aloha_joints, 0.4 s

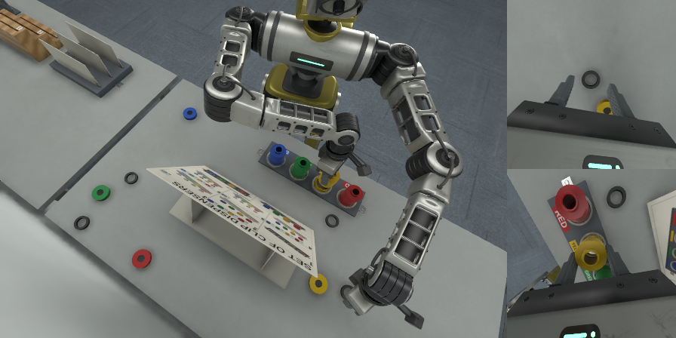R joints 98 -7 -94 94 -90 74 -145, 332 157 95, 9 19 -98, 91 -41 0, 51. L joints 87 26 -90 45 -102 84 -109, 632 293 60, 13 16 -98, 78 -63 0, 61. Torso joints 334. Base. Camera 669 -12 744, -40 -9 -91, -30 95 4
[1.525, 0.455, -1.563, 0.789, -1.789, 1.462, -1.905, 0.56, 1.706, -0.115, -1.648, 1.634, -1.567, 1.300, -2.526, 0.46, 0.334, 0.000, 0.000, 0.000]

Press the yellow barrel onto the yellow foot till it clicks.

[1.497, 0.444, -1.567, 0.771, -1.794, 1.432, -1.906, 0.56, 1.692, -0.111, -1.664, 1.639, -1.582, 1.286, -2.522, 0.37, 0.334, 0.000, 0.000, 0.000]
